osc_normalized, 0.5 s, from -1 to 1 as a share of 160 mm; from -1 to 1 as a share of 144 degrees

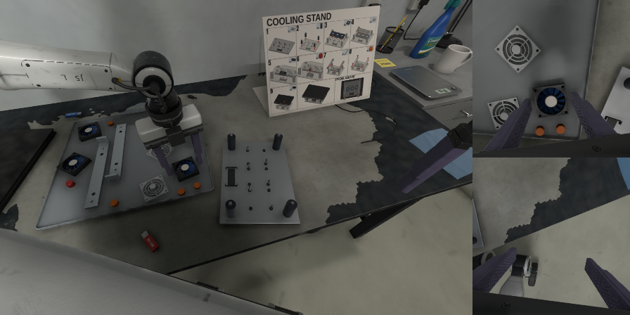R 392 -295 168, 0 0 -100, 0 -100 0, 128. L 419 238 31, 0 0 -100, 67 -74 0, 74. Base. Head 15 52. Camera 143 19 469, 60 16 -78, 25 -97 0

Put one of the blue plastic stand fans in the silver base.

[0.000, 0.000, 0.000, 0.000, 0.000, 0.000, -1.00, 0.000, 0.001, -0.059, 0.000, 0.000, 0.000, 0.47, 0.000, 0.000, 0.000, 0.000, 0.000]
